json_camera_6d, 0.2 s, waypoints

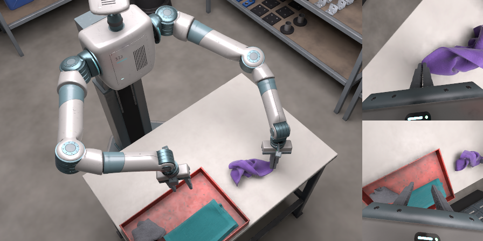R 5 285 1642, 26 53 81, 96 -19 -19, 60. L 442 218 1855, 5 68 73, -100 3 5, 4. Base. Camera 1690, -6 -57 -82
{"right": {"position": [0.005, 0.285, 1.642], "rotation": [-0.055, -0.830, 0.555, 0.964, -0.188, -0.186], "gripper": 0.060}, "left": {"position": [0.442, 0.218, 1.855], "rotation": [-0.010, 0.734, -0.679, -0.999, 0.029, 0.046], "gripper": 0.004}, "base": [0.000, 0.000, 0.000]}

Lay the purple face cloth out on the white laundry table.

{"right": {"position": [0.006, 0.284, 1.642], "rotation": [-0.055, -0.829, 0.556, 0.964, -0.188, -0.185], "gripper": 0.060}, "left": {"position": [0.428, 0.193, 1.823], "rotation": [-0.009, 0.734, -0.679, -0.999, 0.030, 0.045], "gripper": 0.000}, "base": [0.000, 0.000, 0.000]}
